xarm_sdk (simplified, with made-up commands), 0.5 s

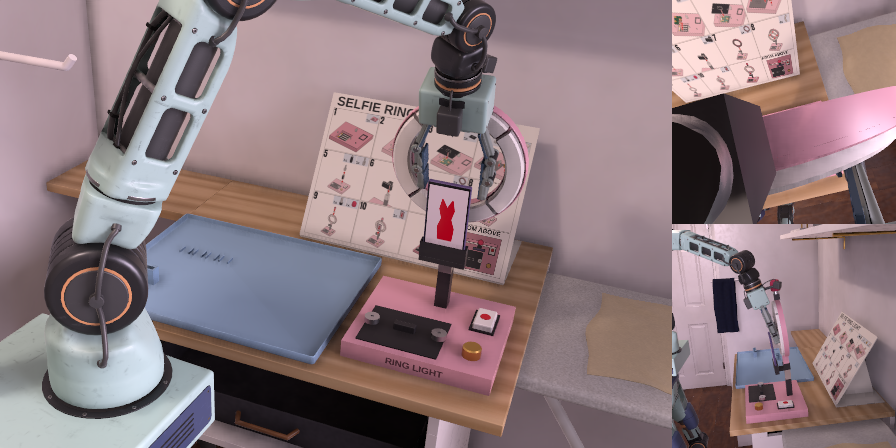R 527 -265 279, 34 2 -94, 6 -100 0, 81. Base. Camera -559 -526 754, 82 34 -45, 41 -91 5
arm.set_servo_cartesian([526.7, -265.4, 279.2, 179.9, -20.0, 3.5])
arm.set_gripper_position(500)
base.move(0.0, 0.0, 0.0)

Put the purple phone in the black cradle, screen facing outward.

arm.set_servo_cartesian([517.8, -265.2, 279.1, 179.9, -23.5, 3.5])
base.move(0.1, 0.0, 0.0)
